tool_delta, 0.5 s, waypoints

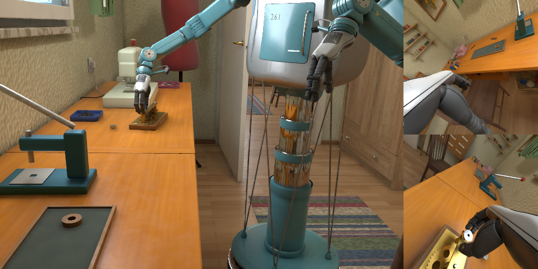R -229 331 1429, 0 100 1, -21 1 -98, 33, tips 15 23 125, 24 71 125, 6 71 125. L 279 143 836, 0 100 0, 60 0 80, 96, tips 15 12 123, 21 -106 124, 4 -106 125. Base. Camera 413, 1 29 96, 100 -2 0

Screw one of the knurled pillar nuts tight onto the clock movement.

R501502498498500419501t500500500m500500500 L500500500 B500500500
